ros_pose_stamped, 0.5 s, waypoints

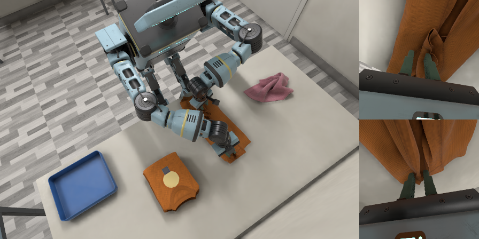R 723 -34 27, 32 23 -92, 0 97 24, 20. L 448 2 39, -1 20 -98, 20 -96 -20, 24. Base. Camera 867 -329 999, -40 17 -90, 52 85 -7
right_pose: {position: {x: 0.7227, y: -0.0340, z: 0.0268}, orientation: {x: 0.021, y: 0.980, z: 0.119, w: 0.160}}
right_gripper: {position: 0.0195}
left_pose: {position: {x: 0.4476, y: 0.0018, z: 0.0392}, orientation: {x: -0.990, y: -0.100, z: -0.006, w: 0.101}}
left_gripper: {position: 0.0241}
base: {forward: 0.0000, left: 0.0000, turn_left: 0.000}

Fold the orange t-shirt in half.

right_pose: {position: {x: 0.6823, y: -0.0651, z: 0.0853}, orientation: {x: 0.060, y: 0.980, z: 0.129, w: 0.137}}
right_gripper: {position: 0.0435}
left_pose: {position: {x: 0.4393, y: 0.0389, z: 0.0924}, orientation: {x: -0.997, y: -0.032, z: -0.003, w: 0.065}}
left_gripper: {position: 0.0401}
